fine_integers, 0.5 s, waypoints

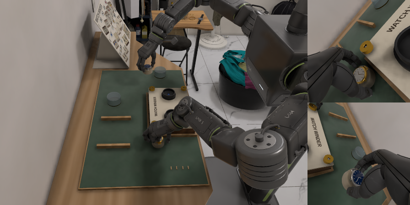R 511 -213 944, 1 -1 -100, 81 59 0, 38, tips 13 12 105, 20 63 105, 5 63 105, -8 36 48, -18 35 44. L 483 123 853, 0 0 -100, -98 19 0, 56, tips 12 -5 105, 20 -74 105, 5 -74 105, -8 -33 56, -18 -33 50. Base. Camera 552 685 1539, -6 -74 -67, -100 6 3
51150,-21315,94358,14263,27897,-35,3837,1251,1222,10461,1970,6326,10506,532,6311,10527,-814,3574,4843,-1828,3502,4391,48328,12268,85330,20027,-24191,7,5603,1232,-507,10463,1997,-7357,10507,541,-7383,10514,-789,-3348,5584,-1789,-3262,5046,0,0,0

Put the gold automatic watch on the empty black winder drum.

43572,-11339,93683,11476,29259,-20,2396,1314,2005,10373,1963,6007,10491,532,5845,10426,-818,3585,4835,-1805,3505,4379,48319,12299,85348,20027,-24193,12,5679,1237,-434,10458,1994,-7313,10506,543,-7421,10514,-790,-3351,5592,-1777,-3261,5055,-8,5,3
